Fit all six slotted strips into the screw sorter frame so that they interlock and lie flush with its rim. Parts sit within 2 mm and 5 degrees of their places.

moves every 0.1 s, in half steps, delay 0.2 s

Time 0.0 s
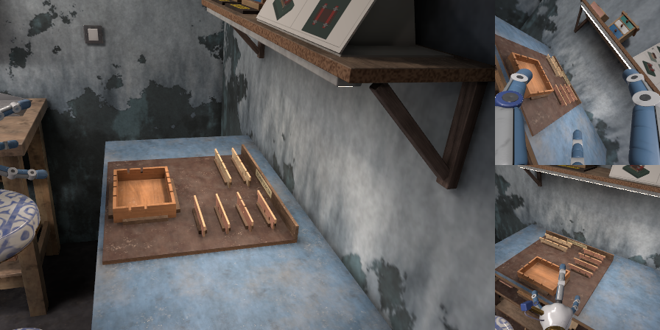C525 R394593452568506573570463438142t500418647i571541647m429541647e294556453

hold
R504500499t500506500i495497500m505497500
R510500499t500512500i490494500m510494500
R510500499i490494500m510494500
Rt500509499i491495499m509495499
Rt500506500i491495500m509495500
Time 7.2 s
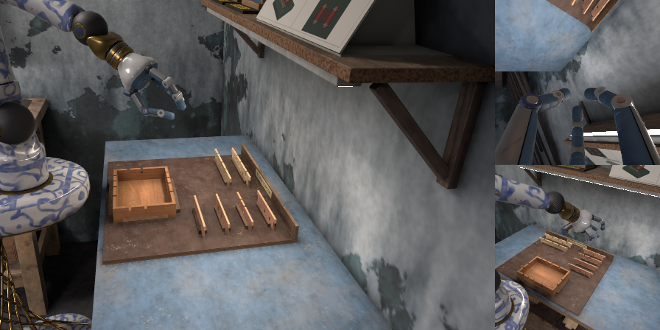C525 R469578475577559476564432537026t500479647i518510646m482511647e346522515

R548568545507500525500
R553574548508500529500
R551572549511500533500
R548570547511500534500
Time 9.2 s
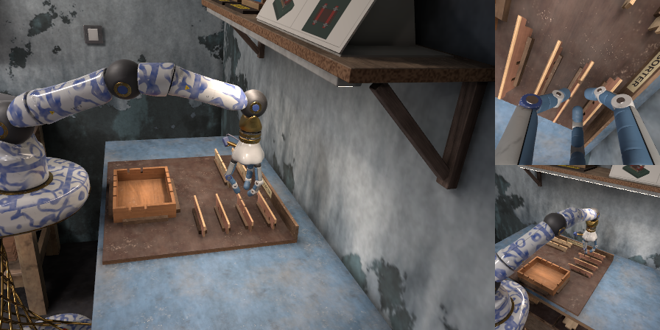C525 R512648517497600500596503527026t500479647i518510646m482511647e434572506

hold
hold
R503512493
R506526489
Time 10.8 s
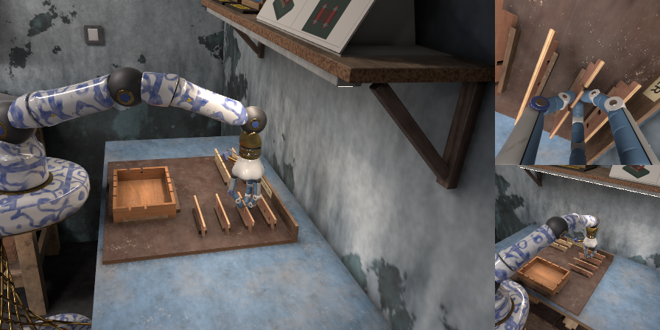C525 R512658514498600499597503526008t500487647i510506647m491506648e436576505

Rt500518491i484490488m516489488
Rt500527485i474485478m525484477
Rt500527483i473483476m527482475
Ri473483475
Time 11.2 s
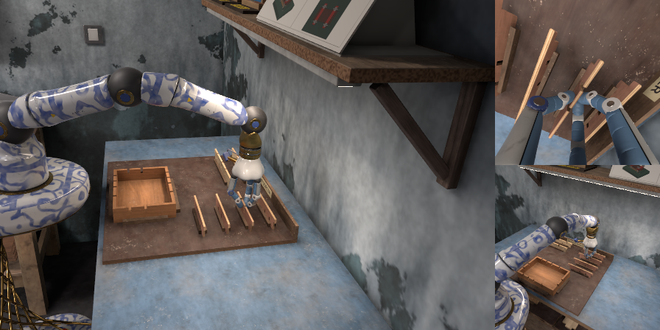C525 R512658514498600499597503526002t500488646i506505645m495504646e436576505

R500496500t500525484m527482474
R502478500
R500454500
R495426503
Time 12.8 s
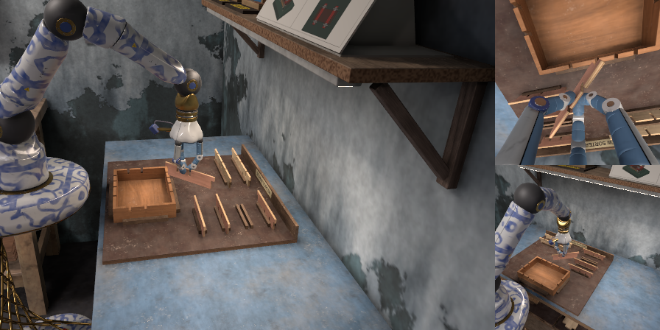C525 R465640529498600497539504592000t500489646i506505645m496505645e405537500

R390500533501436504500
R392500532503446505500
R400502531503456505500
R427510523501470504500
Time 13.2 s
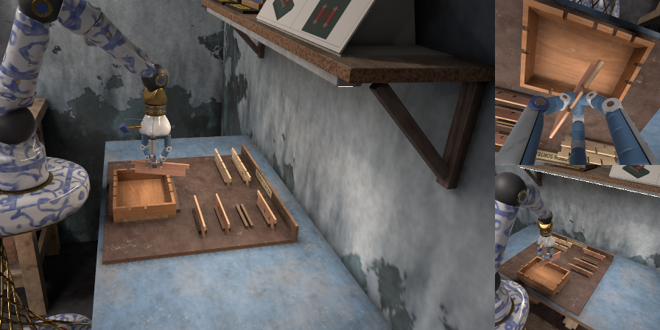C525 R441640536498600496492504600000t500489646i506505645m496505645e391529503

R458520513500486502500
R483516506500494502500
hold
R498500500500500502500
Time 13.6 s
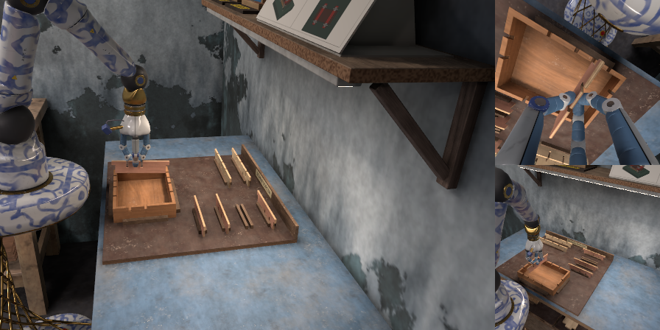C525 R428642540497600495474504597000t500489646i506505645m496505645e382525506

hold
hold
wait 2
R503506504502500500500
R503514505
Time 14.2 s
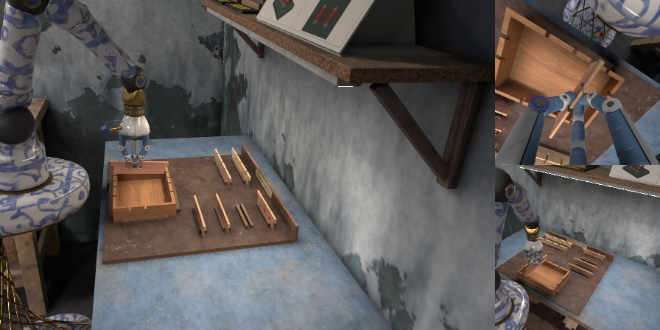C525 R428643540496600496474503597000t500489646i506505645m496505645e383525506

R502516508502500498500e517508492
R500516508
R501514504502502498500
R502514502
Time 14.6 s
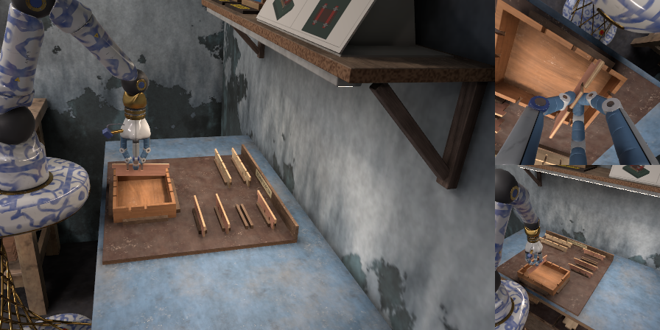C525 R428645541497600497474503597000t500489646i506505645m496505645e386526505

R502508502
R504504499
R502504500501500496500
R498510500503500493500
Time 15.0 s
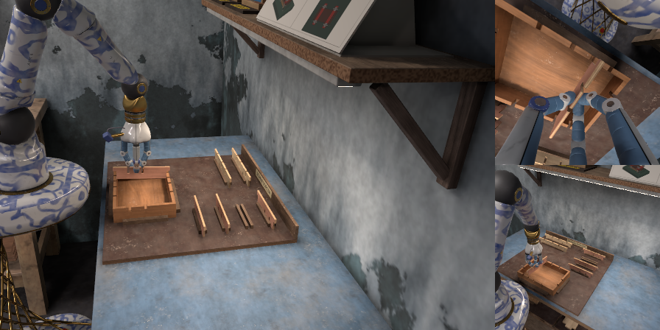C525 R428648542498600497475502597000t500489646i506505645m496505645e388528505

R496512499503500493500
R496516499501498494500
R498516498
R500514500
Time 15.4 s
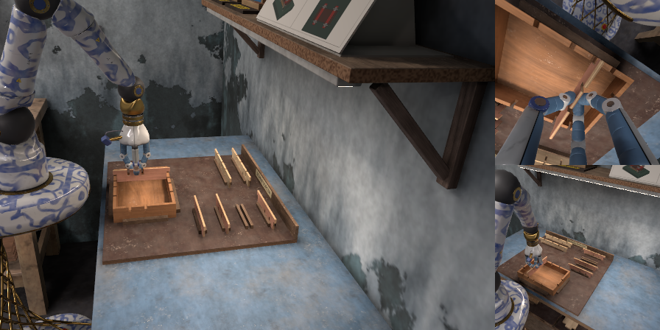C525 R428650542502600499475502597000t500489646i506505645m496505645e388527505

R504512497
R503508495
R501504496
hold
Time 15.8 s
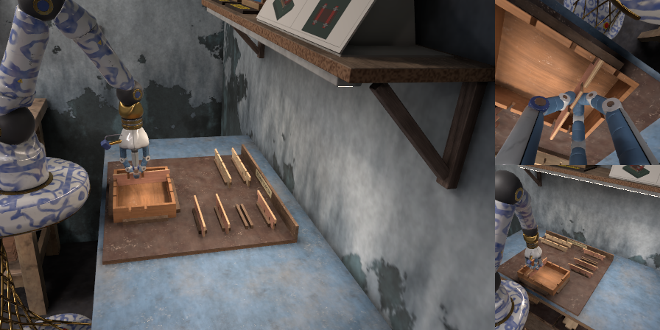C525 R428653541503600499474502597001t500489646i506505645m496505645e389528506

hold
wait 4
R502502498498506500500
R502502498498510500500
R502504500498508500500
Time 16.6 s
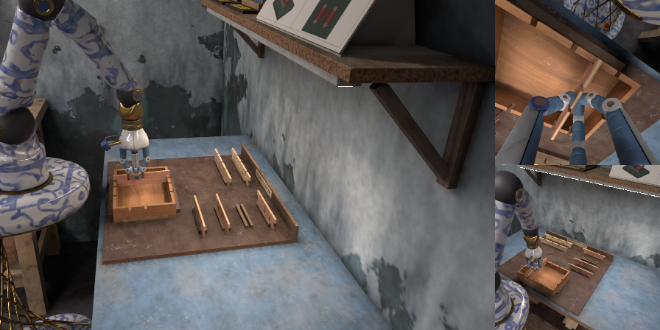C525 R428653541503600499474502597001t500489646i506505645m496505645e390528506

hold
hold
hold
hold
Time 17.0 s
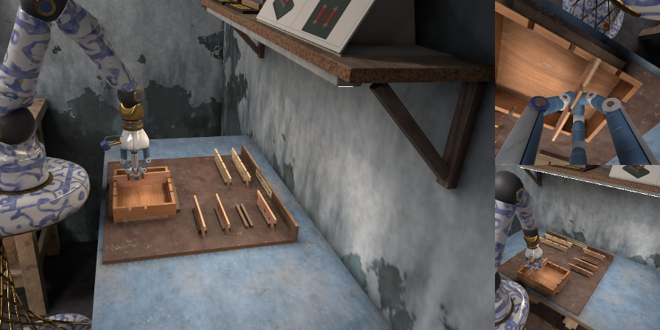C525 R429653541502600497479503598001t500489646i506504645m496505645e391528506

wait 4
R502502500500502502500
R502504502499504504500
R502512502
R500520500500502500500
R500526500
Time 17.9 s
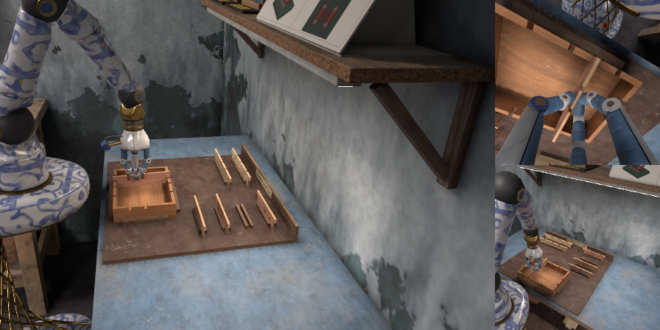C525 R429654541502600497480503598001t500489646i506504645m496505645e392529506

R500528500t500519489i478487483m521486483
R500526500t500507497i492495495m508495495
Rt500499500i500501500m499500500
Rt500499500i501500500m499500500
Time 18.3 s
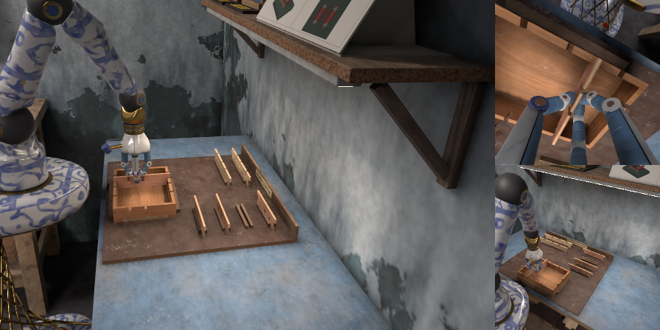C525 R429657541501600497481503598000t500489646i506504645m497505645e395530507

Rt500498500i501500500m499500500
Rt500498499i501500499m499500499
Rt500495500i505503500m494503500
Rt500491499i508504500m489504500
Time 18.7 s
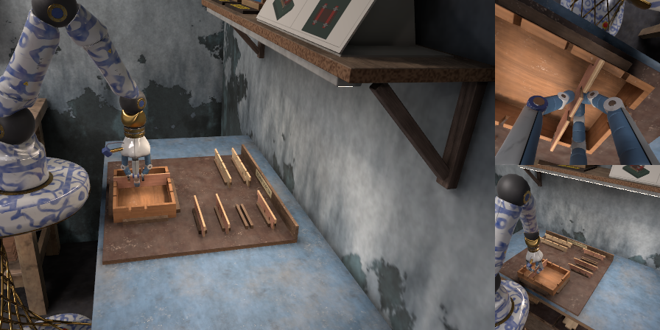C525 R429659541501600497481503598006t500486647i508506646m494507646e396531507

Rt500493500i508504501m488504501
Rt500497500i506503501m492502501
hold
hold
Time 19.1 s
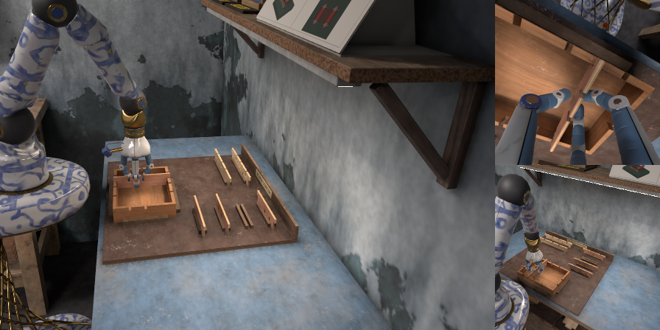C525 R429659541501600497481503598021t500478646i515509646m486510646e396531507

hold
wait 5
R500482500
R500464500
R500454500
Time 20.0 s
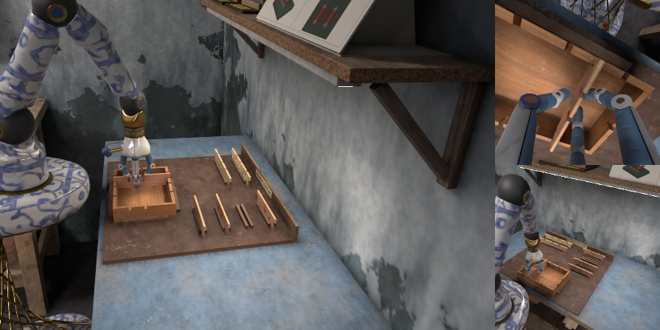C525 R429659541501600497481503598025t500478646i518510646m482510646e396531507

R504456497
R517468492496492499500
R529484490491486498500
R525500491494490499500
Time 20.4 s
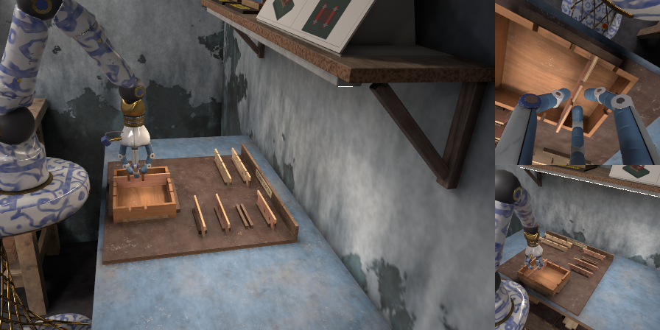C525 R429650541501600497480504598025t500478646i518510646m482510646e389528506

R513512495496496501500
R504518497
R500520500500498498500
R500522498
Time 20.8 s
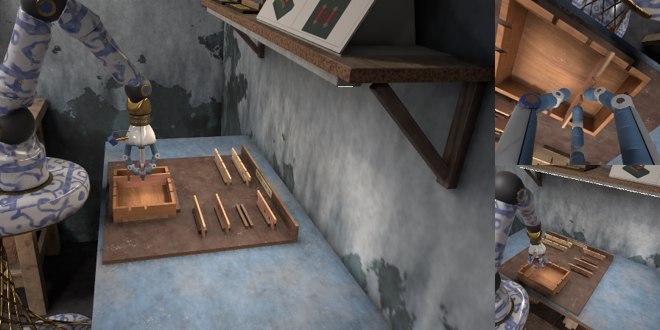C525 R433650539502600493474508596025t500478646i518510646m482510646e391529506

R499526496m499502502
R501526496i501502503
R501526496i501503504m499504504
Ri500504504
Ri500505505m498505505
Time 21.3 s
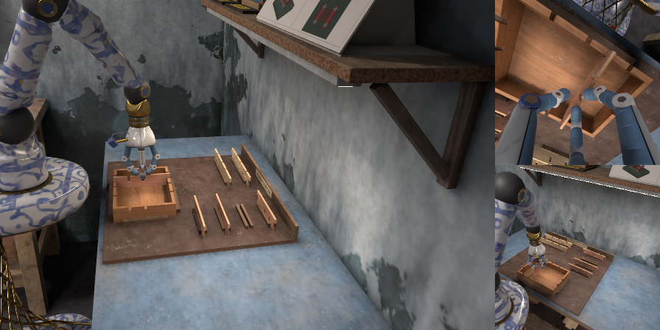C525 R433651540503600494473507596024t500478646i518508644m483508644e392529506

Rm498506505
Ri500506505m497507505
Ri501507505m497508505
hold
Ri501507505m497508505
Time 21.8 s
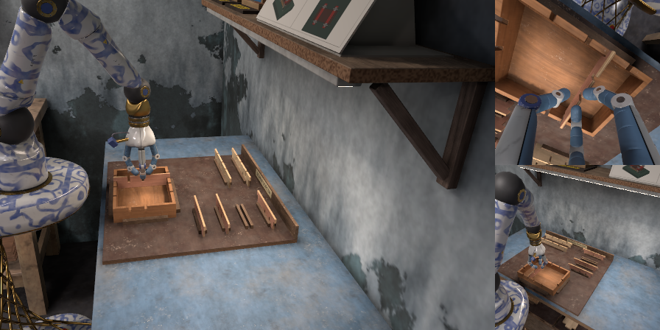C525 R433651540503600494473507596024t500478646i518508645m483508645e392529506

Ri501507505m496508505
R501528494i502508505m496509505
Ri502508505
Rm496509505
Ri503508505m495509505
Rm495510505
Ri503509505
Rm495510504
hold
Ri504509504m494510504
Rm494511504
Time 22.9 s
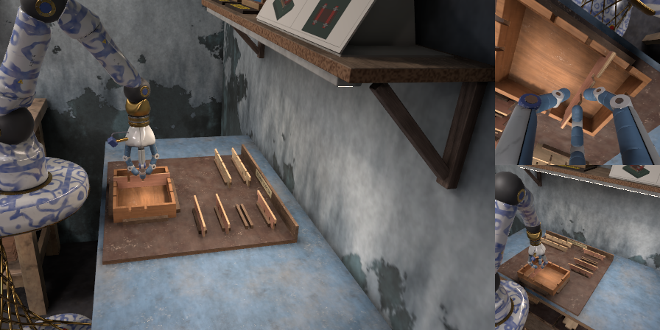C525 R433650539503600494473507596025t500478646i517510646m482510646e392529506

R501522496i505509504
R501506496i505509505
R494494499498500500500
R479490506502500502500i506506503
R469494510507500503500i502500500m499499500
R475506509i498494497m503493497
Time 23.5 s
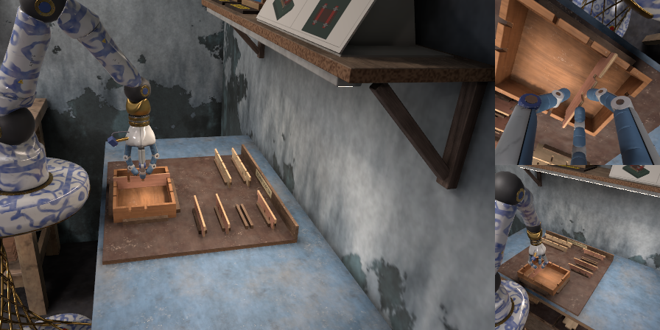C525 R433650539503600493474507596034t500478646i520517650m479518649e390529506

R487520505i497493497m504491497
R494528501i497494497m504493497
R498526500
R498514500
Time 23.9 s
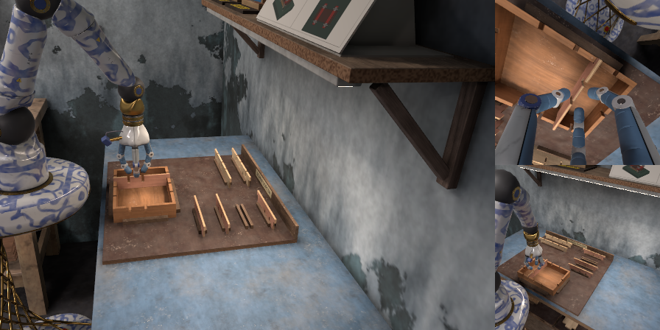C525 R428651541501600496473504596031t500479646i520514648m479514648e388528506

R500504500
hold
Rt500504501i495497500m504498500
hold
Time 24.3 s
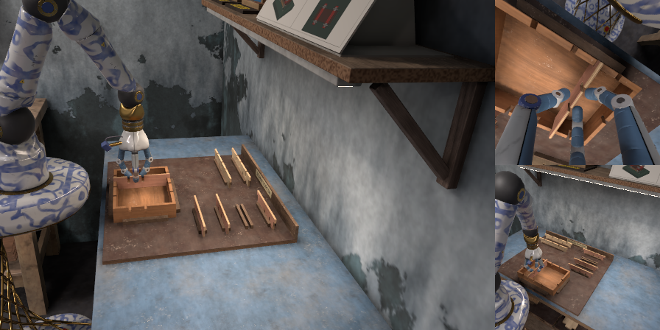C525 R428654541501600496473504596027t500479646i519511647m482511647e391529506

Rt500505500i495497500m504498500
Rt500506500i495497500m504497500
Rt500506500i495497500m504497500
Rt500505500i494497499m504497500
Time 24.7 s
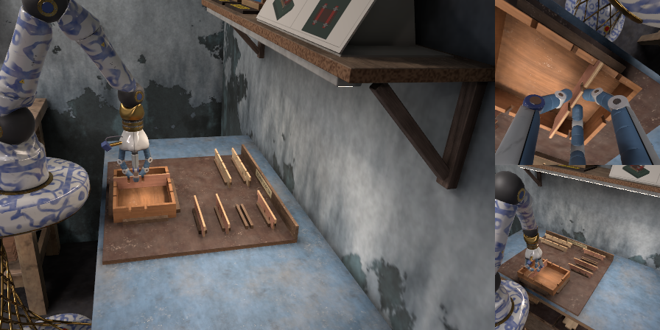C525 R428654541501600496473504596018t500482647i514508647m485509647e391529506

Rt500506500i494496499m505497500
Rt500501499i494496499m500500499
Ri495496499m500500499
Rt500506497i495495497m505496497
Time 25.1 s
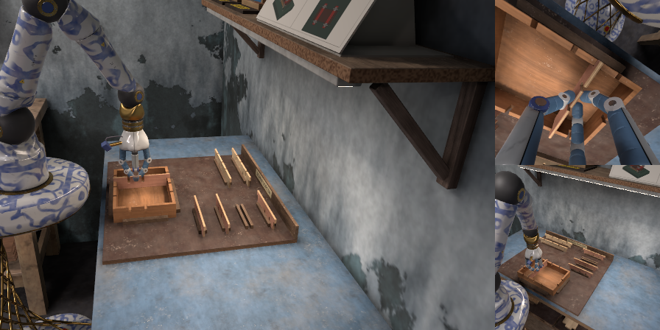C525 R428654541501600496473504596010t500487647i510507647m488507647e391529506

Rt500517492i484489488m518489490
Rt500525486i474483477m528483480
Rt500528482i471481473m528482476
hold
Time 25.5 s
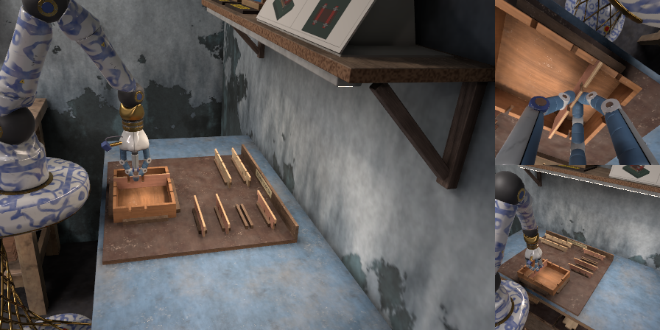C525 R428654541501600496474504596005t500488647i506506647m491506646e391529506

Rm527482476
hold
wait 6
R500500500504500501500
R502502500505500503500
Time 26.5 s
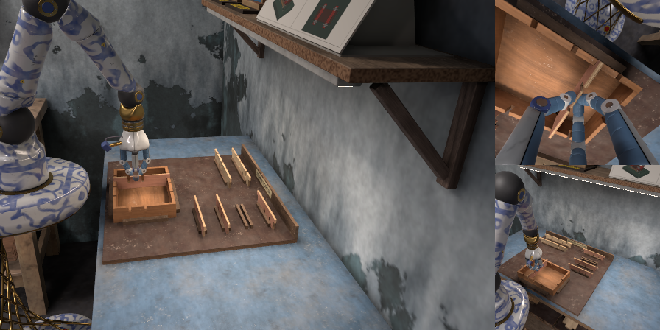C525 R428654541501600496473504596001t500490647i504505646m494505645e392529506

R502508500
R500514500
R500518500502500500500
R502518500t500521488i478485482m521486483
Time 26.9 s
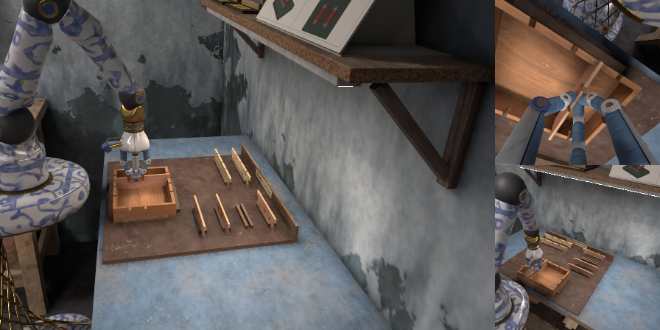C525 R428655541500600498473502596001t500490646i505505646m495505645e393529505

Rt500507497i492494495m508495496
Rt500499500i501500500m499500500
Rt500499500i501501500
R500504500t500499499i501501499m498501499
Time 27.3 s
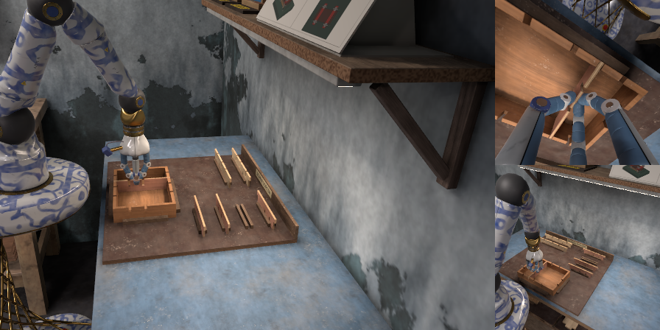C525 R428657541500600499473501596002t500489647i505506646m494506645e395530505

Rt500498499i501501499
Rt500495499i506503500m495502500
Rt500490499i510504500m489504501
Rt500493500m489504501
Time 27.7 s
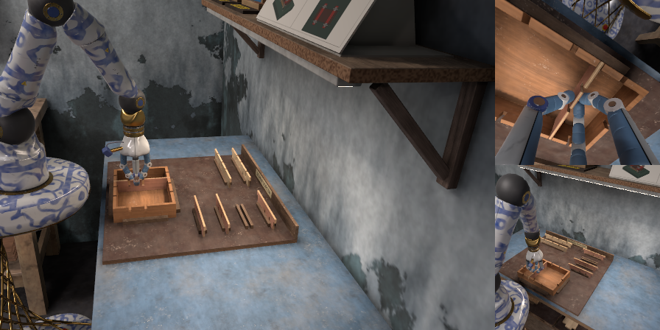C525 R428658541500600499473501596007t500486646i507508646m492507645e395531505

Ri507502500m493502501
Rt500500501i504500501
hold
hold
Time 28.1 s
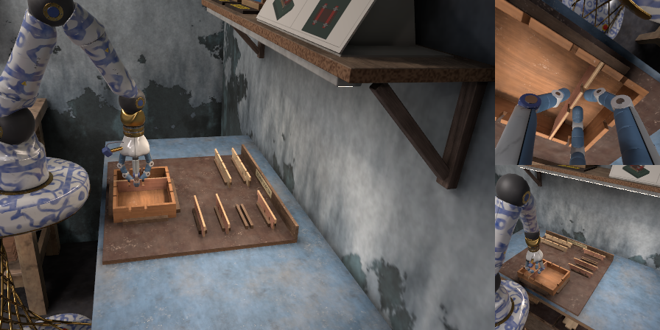C525 R428658541500600499473501596026t500478646i517511646m482511646e395531505

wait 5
R500472500
R505446505500502500500
R527436523500510500500
R552446544500522500500e511504502
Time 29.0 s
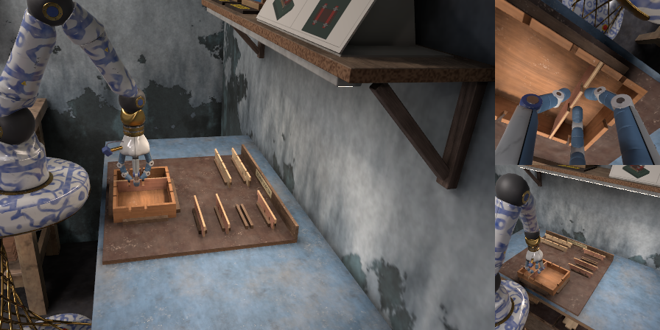C525 R428656541500600499473501596026t500479647i518510647m482511646e393530505

R572468561498540502500
R581490569498554502500
R585500575500566500500
R587502576500574498500
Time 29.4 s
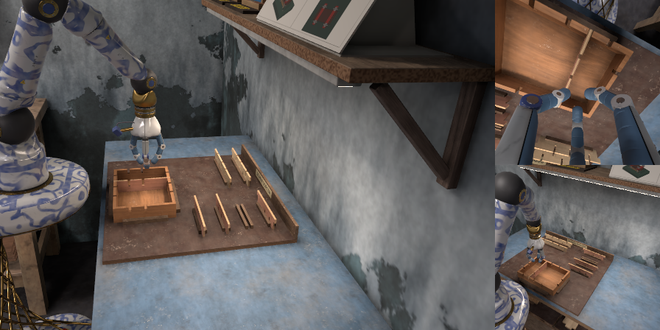C525 R438645549500600499490501599026t500479647i518510647m482511646e394530506

R587502574500578498500
R587502574498580498500
R587502574498580498500
R587502574500578498500
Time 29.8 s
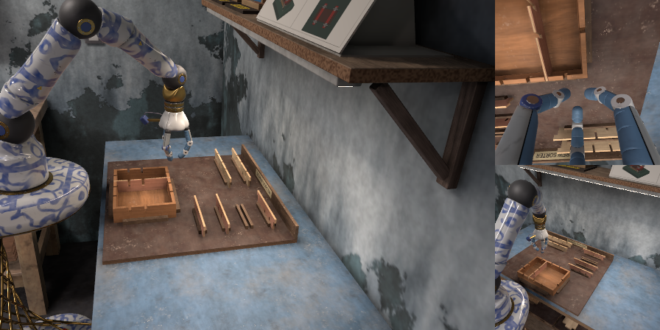C525 R454644563499600499534502594026t500479647i518510647m482511646e409540516

R585502575499574496500
R584502573499566496500
R580508569499554496500
R572516561500542498500
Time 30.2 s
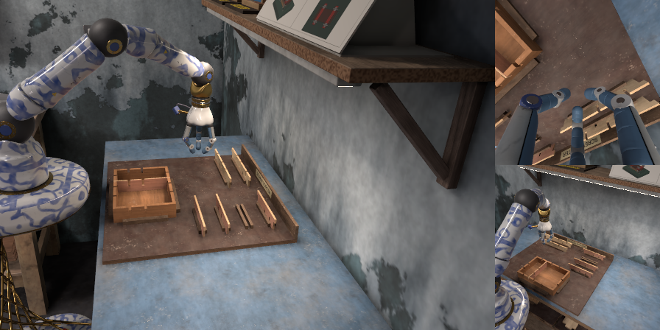C525 R472644578497600499580503560026t500479647i518510647m482511646e420553531

R547532541500522498500
R525540521
R509526506
R504510499502500498500
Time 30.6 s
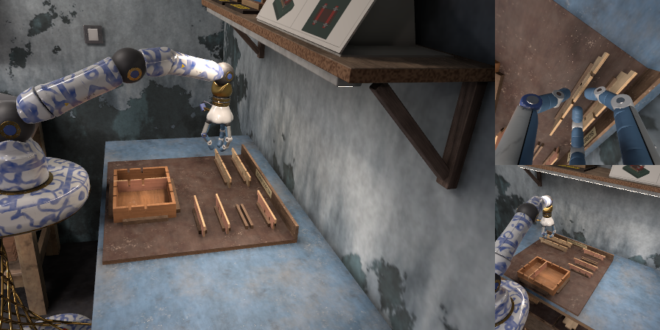C525 R489648593497600498596504527026t500479647i518510647m482511646e427573545

hold
hold
hold
R507512496
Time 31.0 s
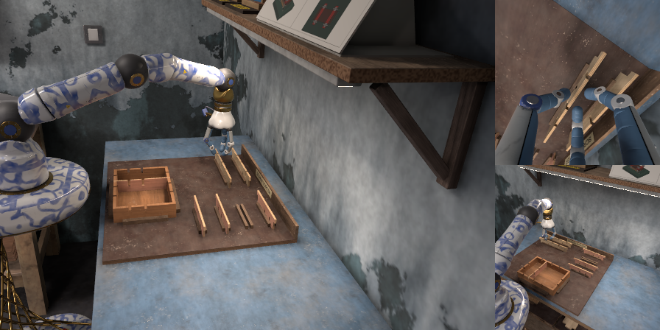C525 R490652593498600499596502526026t500479647i518510647m482511646e427576546

R513526493502502498500t500504500i497499500m501499501
R509534496t500506500i495497500m503498501
R502528500
R498518500t500506500i495497500m505497500
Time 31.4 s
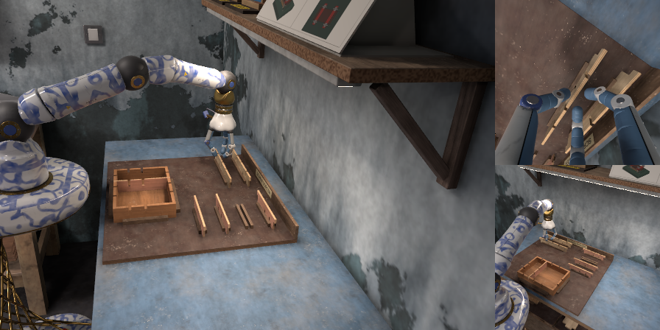C525 R491654593498600499597502526026t500479647i518510647m482510646e428577546

Rt500506500i495497500m505497500
Rt500506500i495497500m505497500
Rt500501499i495497499m505497499
Rt500500499i500499499m506497499
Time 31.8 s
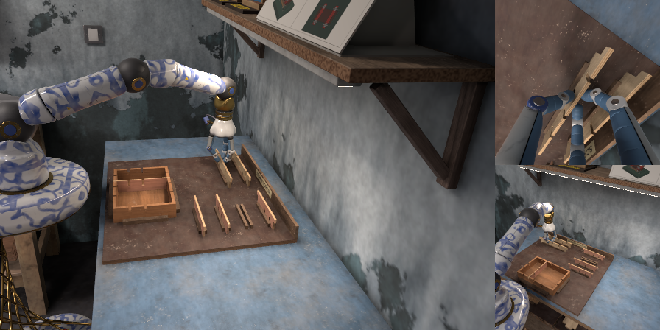C525 R492659593499600499597501526015t500486647i513507647m485508647e429579546

Rm506496499
hold
Rm505496499
Rt500507497i493496497m507495496
